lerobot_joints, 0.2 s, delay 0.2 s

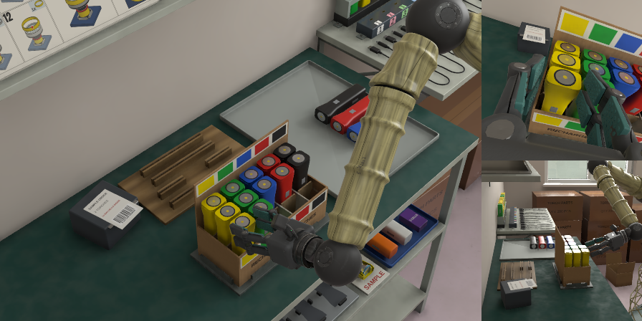R joints 115 5 51 101 -130 -93 132, 842 31 986, 82 -47 -34, -49 -87 0, 53. Torso joints 604. Base. Camera 600 983 2108, 19 -70 -69, -97 -26 -1
{"j1.pos": 114.5, "j2.pos": 5.1, "j3.pos": 51.4, "j4.pos": 101.3, "j5.pos": -130.3, "j6.pos": -92.5, "j7.pos": 131.6, "grip.pos": 48, "t1.pos": 604.3, "forward.pos": 0.0, "left.pos": 0.0, "turn_left.pos": 0.0}

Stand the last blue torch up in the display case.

{"j1.pos": 119.6, "j2.pos": 10.6, "j3.pos": 53.6, "j4.pos": 109.8, "j5.pos": -126.9, "j6.pos": -90.3, "j7.pos": 125.3, "grip.pos": 48, "t1.pos": 604.4, "forward.pos": 0.0, "left.pos": 0.0, "turn_left.pos": 0.0}
